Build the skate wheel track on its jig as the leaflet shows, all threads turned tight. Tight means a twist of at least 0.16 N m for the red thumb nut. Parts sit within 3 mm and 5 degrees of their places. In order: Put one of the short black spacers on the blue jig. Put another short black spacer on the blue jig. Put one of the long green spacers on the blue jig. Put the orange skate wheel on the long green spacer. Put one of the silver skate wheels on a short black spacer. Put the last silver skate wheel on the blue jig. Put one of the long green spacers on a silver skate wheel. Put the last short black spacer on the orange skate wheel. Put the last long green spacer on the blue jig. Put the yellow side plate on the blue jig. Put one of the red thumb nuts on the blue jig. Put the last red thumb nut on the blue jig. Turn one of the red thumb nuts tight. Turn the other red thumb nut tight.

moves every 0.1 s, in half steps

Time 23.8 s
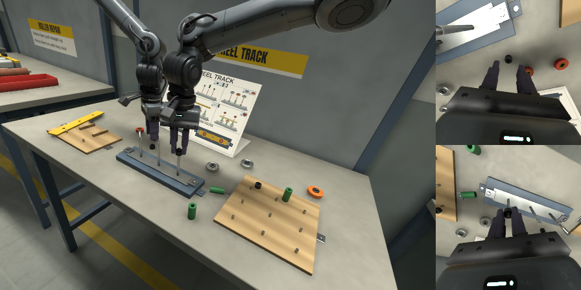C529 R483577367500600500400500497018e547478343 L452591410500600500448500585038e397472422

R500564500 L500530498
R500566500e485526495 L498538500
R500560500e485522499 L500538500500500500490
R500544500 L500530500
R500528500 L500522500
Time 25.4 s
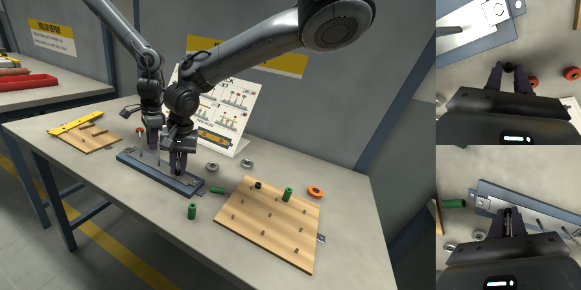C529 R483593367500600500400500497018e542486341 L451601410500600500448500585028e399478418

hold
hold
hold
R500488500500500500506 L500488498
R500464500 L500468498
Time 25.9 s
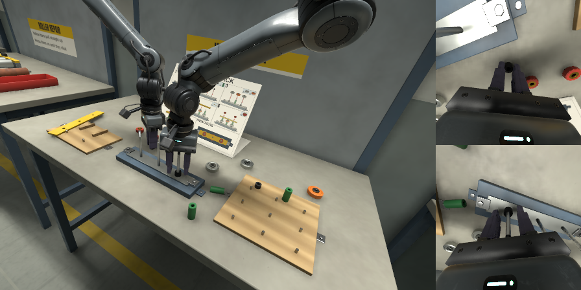C529 R483593367500600500400500497037e543485341 L451600410500600500448500585019e398478419

R500438502 L501450496500506500500e492464520
R500414502 L500440488500516500500e494456522
R506400499 L498442480500524500500
R514398497e529446511 L497450474500530500500
R538418495e538428507 L498456470500534500500
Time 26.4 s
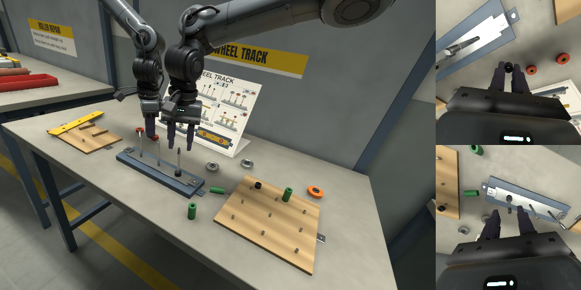C529 R484569367500600501400500497038e549475343 L451585406501600500463500593019e396468424

R570448492e552432475 L498460468500534502500
R593480488e558454442 L499462465500534502500
R599510484e555472426 L499464464498534500500
R597528487e545492418 L495462464498534500500
R598532489 L495462466500534500500
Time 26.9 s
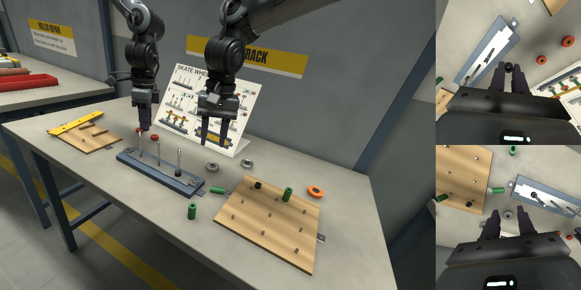C529 R508565364500600500400500497038e563464328 L450574396500600500495500600019e398460426

R601532486 L499464464500534500500
R602532488 L498466462500534500500
R600532488 L497474464500528500500
R597532487 L498492470500518500500e520490496
R599532486 L500502480500508500500
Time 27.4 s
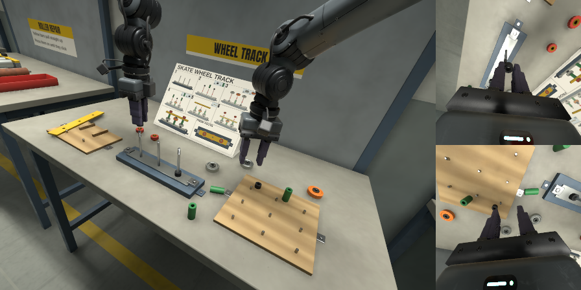C529 R535574361500600500400500497038e569461311 L449567387501600500522500597019e402455426

R600532488
R596532489e504494481
R591530488e502494491 L498500500
R578524491
R556518493
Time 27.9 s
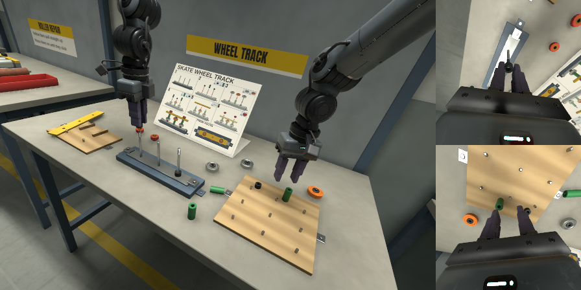C529 R559582358500600500400500497038e570460306 L450567386501600500523500597019e403455426

R532510496
hold
hold
hold
L500508500
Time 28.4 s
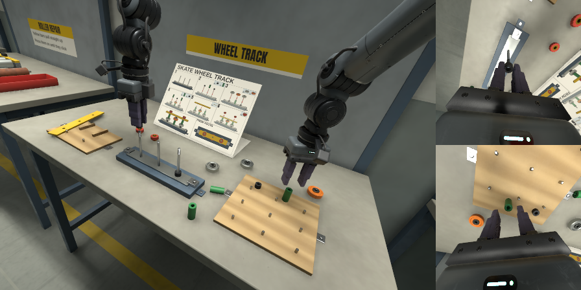C529 R565584357500600500400500497038e570460305 L449567386501600500523500597019e403455426

L502516500
L502520498
L500520500
L500528500500502500500
R500504500 L500538500
